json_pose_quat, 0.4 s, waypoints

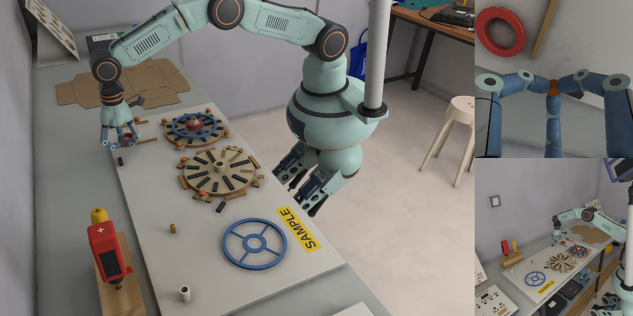R 645 68 42, 1 1 -100, -1 100 1, 11, tips 0 -14 131, 12 6 131, -12 6 131. Base. Camera 603 1040 678, -25 -76 -60, -95 32 0
{"arm": {"position": [0.645, 0.068, 0.042], "rotation": [0.005, -0.005, 1.000, 0.004], "gripper": 0.011, "thumb": [0.000, -0.014, 0.131], "index": [0.012, 0.006, 0.131], "middle": [-0.012, 0.006, 0.131]}, "base": [0.000, 0.000, 0.000]}

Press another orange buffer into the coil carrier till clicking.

{"arm": {"position": [0.539, 0.098, 0.051], "rotation": [0.001, -0.005, 1.000, 0.001], "gripper": 0.000, "thumb": [0.000, -0.004, 0.124], "index": [-0.003, -0.002, 0.119], "middle": [0.003, -0.002, 0.119]}}
